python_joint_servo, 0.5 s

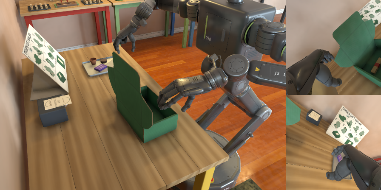R joints 78 80 -74 136 55 -82 74, 391 -321 965, 0 0 -100, 96 -29 0, 62, tips 14 9 124, 24 85 125, 6 86 125, -10 40 66, -21 39 60. L joints 85 82 -83 133 46 -41 51, 451 247 1010, 37 -14 -92, -86 31 -40, 73, tips 15 -3 124, 21 -91 126, 4 -91 125, -13 -91 122, -27 -92 108. Torso joints 279. Base. Camera 783 714 1463, -35 -73 -59, -90 43 -1
right.servo_j([1.368, 1.398, -1.288, 2.367, 0.952, -1.426, 1.285])
right.gripper.move(0.062)
right.move_thumb(0.014, 0.009, 0.124)
right.move_index(0.024, 0.085, 0.125)
right.move_middle(0.006, 0.086, 0.125)
right.move_ring(-0.010, 0.040, 0.066)
right.move_little(-0.021, 0.039, 0.060)
left.servo_j([1.476, 1.432, -1.454, 2.328, 0.797, -0.724, 0.895])
left.gripper.move(0.073)
left.move_thumb(0.015, -0.003, 0.124)
left.move_index(0.021, -0.091, 0.126)
left.move_middle(0.004, -0.091, 0.125)
left.move_ring(-0.013, -0.091, 0.122)
left.move_little(-0.027, -0.092, 0.108)
torso.move(0.279)
base.move(0.000, 0.000, 0.000)

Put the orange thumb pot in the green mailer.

right.servo_j([1.288, 1.523, -1.297, 2.127, 0.954, -1.196, 1.101])
right.gripper.move(0.061)
right.move_thumb(0.015, 0.009, 0.124)
right.move_ring(-0.010, 0.040, 0.065)
right.move_little(-0.021, 0.039, 0.059)
left.servo_j([1.477, 1.431, -1.454, 2.328, 0.797, -0.725, 0.895])
left.move_middle(0.004, -0.090, 0.125)
left.move_ring(-0.013, -0.091, 0.121)
